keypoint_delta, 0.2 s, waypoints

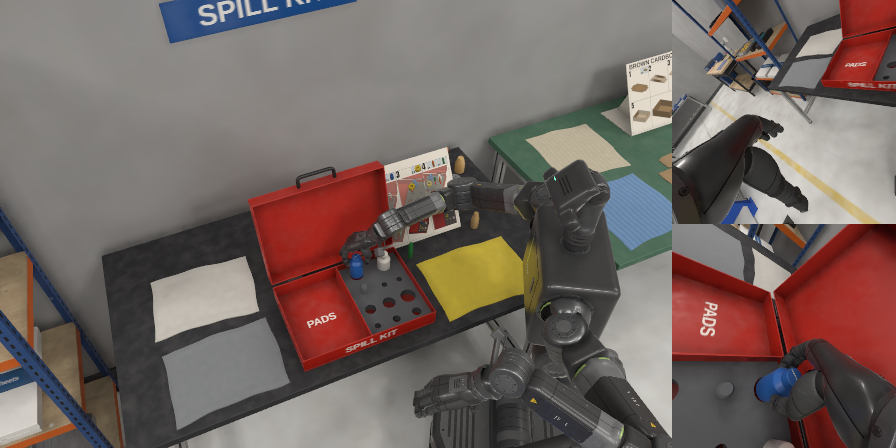R -4 1387 1178, -2 100 1, -98 -2 21, 36, tips 14 21 124, 23 72 126, 6 72 125, -10 43 56, -22 41 51. L 183 1148 562, 0 100 0, 98 0 -19, 96, tips 15 12 123, 21 -106 124, 4 -106 125, -13 -107 122, -28 -104 102. Base. Camera 1484, -4 71 70, 100 5 0

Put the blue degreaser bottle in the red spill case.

R500505500485500504515501497t502524494i498486497m500488497r500500500l500500500 L500500500500500500500500500 B500500500
